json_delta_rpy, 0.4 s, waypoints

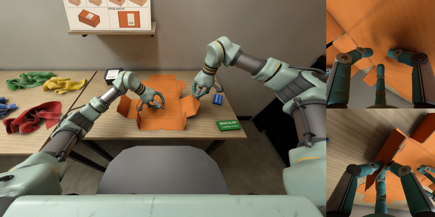R 531 -183 107, 0 12 -99, 0 99 12, 0, tips 0 -8 146, 5 4 146, -5 5 145. L 532 11 30, 1 -64 -77, 1 77 -64, 35, tips 0 24 145, 22 -13 146, -23 -13 146. Base. Head 0 50. Camera 101 -1 518, 64 0 -77, 0 -100 0

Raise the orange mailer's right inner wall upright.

{"right": {"position": {"x": 0.3, "y": 90.1, "z": 23.4}, "rotation": {"roll": -20.3, "pitch": 0.0, "yaw": 0.0}, "grip": 0.30, "thumb": {"thumb_x": 0.0, "thumb_y": 30.2, "thumb_z": -22.7}, "index": {"index_x": -33.7, "index_y": -21.1, "index_z": -36.8}, "middle": {"middle_x": 32.3, "middle_y": -20.8, "middle_z": -33.9}}, "left": {"position": {"x": -0.5, "y": 0.9, "z": -7.5}, "rotation": {"roll": 0.0, "pitch": 0.2, "yaw": 0.0}, "grip": 0.34, "thumb": {"thumb_x": 0.0, "thumb_y": 21.0, "thumb_z": 5.0}, "index": {"index_x": 0.7, "index_y": -0.5, "index_z": 0.2}, "middle": {"middle_x": -0.3, "middle_y": -0.1, "middle_z": 0.1}}, "base": {"forward": 0.0, "left": 0.1, "turn_left": 0.0}}
